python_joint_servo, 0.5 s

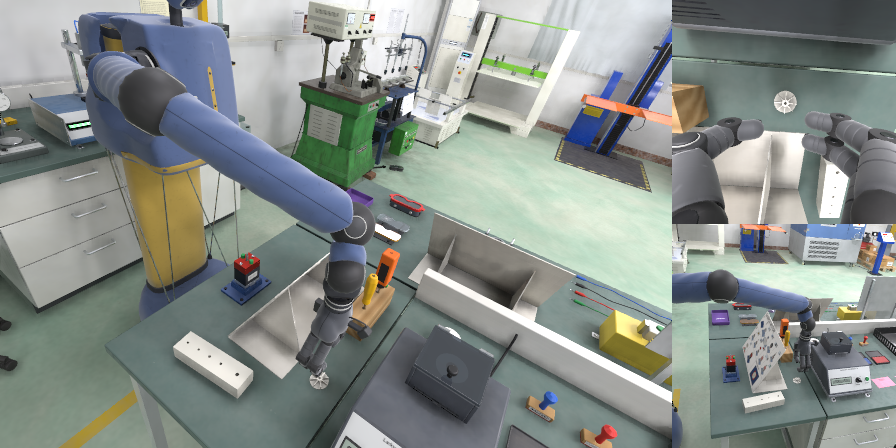R joints 104 22 -132 58 -65 31 -145, 999 -328 107, -2 0 -100, 3 -100 0, 46, tips 0 -36 159, 15 33 160, -15 33 160. Torso joints 705. Base. Camera 1222 -786 826, -40 72 -57, 81 57 15
arm.servo_j([1.824, 0.387, -2.312, 1.010, -1.142, 0.539, -2.528])
arm.gripper.move(0.046)
arm.move_thumb(0.000, -0.036, 0.159)
arm.move_index(0.015, 0.033, 0.160)
arm.move_middle(-0.015, 0.033, 0.160)
torso.move(0.705)
base.move(0.000, 0.000, 0.000)

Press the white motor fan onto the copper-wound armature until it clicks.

arm.servo_j([1.788, 0.394, -2.305, 1.013, -1.107, 0.507, -2.513])
base.move(0.000, 0.000, -0.001)
